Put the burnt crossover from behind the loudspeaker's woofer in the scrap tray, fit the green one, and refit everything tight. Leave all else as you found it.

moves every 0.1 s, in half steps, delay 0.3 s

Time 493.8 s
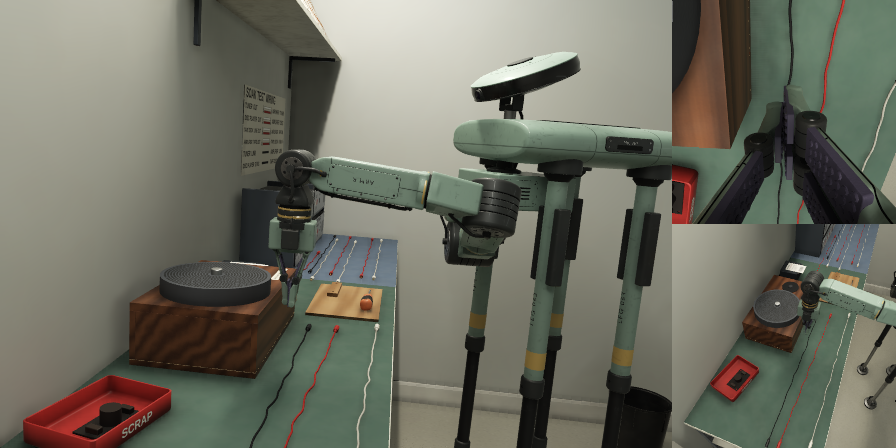C508 R484569514499600500600501491005e574521506

R536402566501574498540
R530418556501562498540
R522440541501546498540
R511468522501526498540
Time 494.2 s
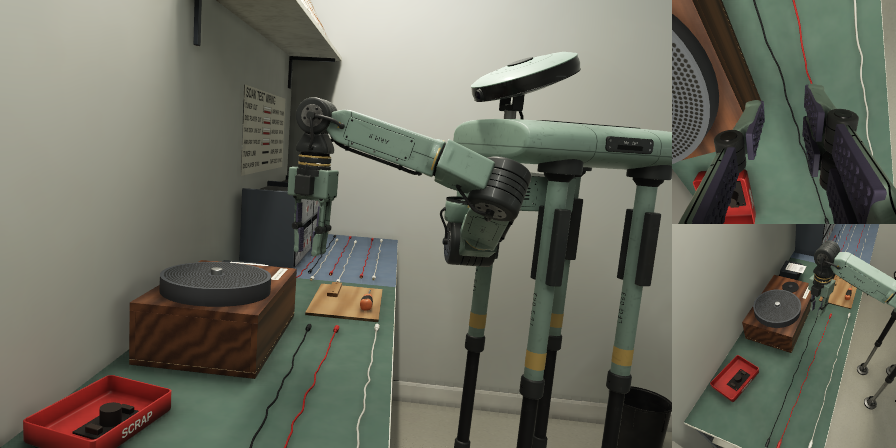C508 R490548524499600500589501454035e575516509

R504490507502510499540
R499500502502502499540
R500502500500500500540
hold
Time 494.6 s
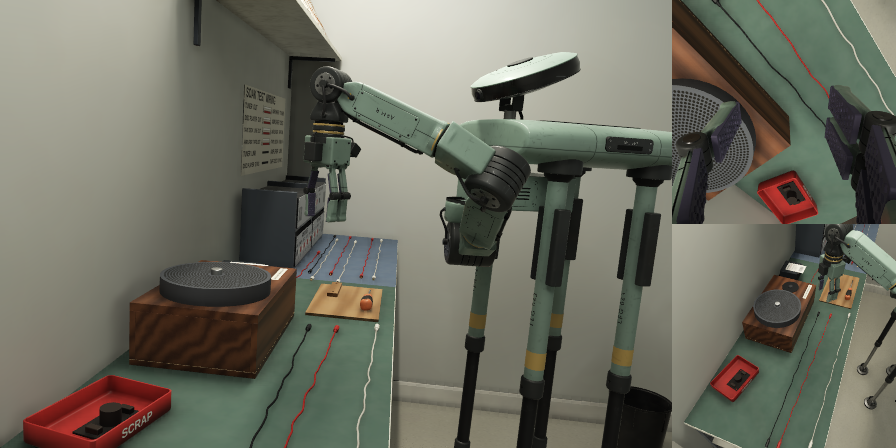C508 R495535533499600500568500427075e574512511

R500500500500498500500
hold
hold
hold
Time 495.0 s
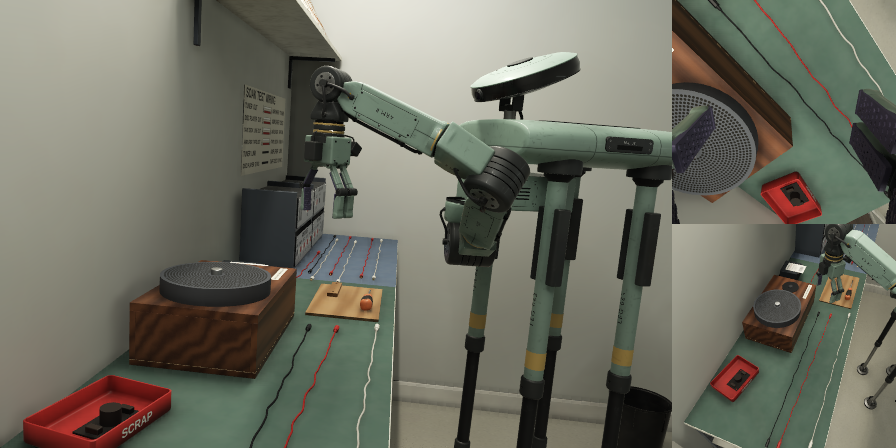C508 R496535533499600500568500426110e574512510

hold
hold
hold
hold
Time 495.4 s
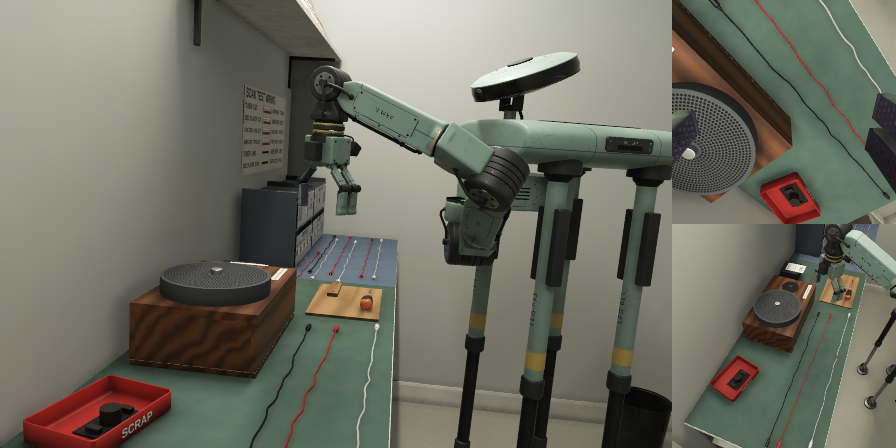C508 R495535533500600500568500427120e574512511

hold
hold
hold
hold
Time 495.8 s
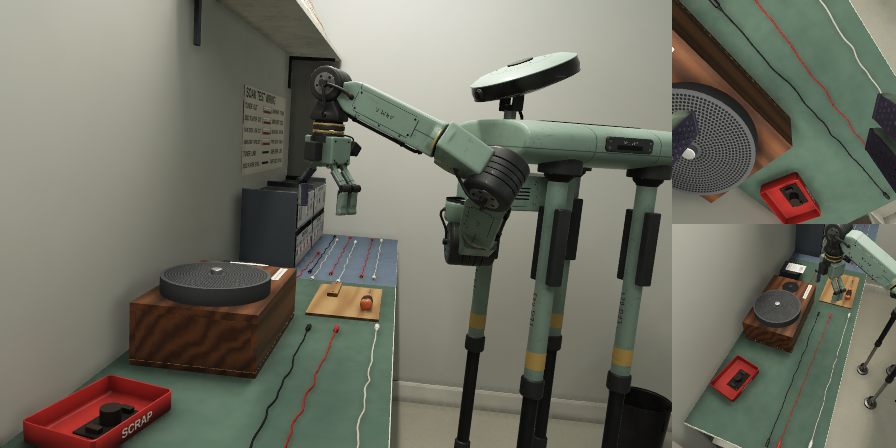C508 R495535533500600500568500427120e574512511

hold
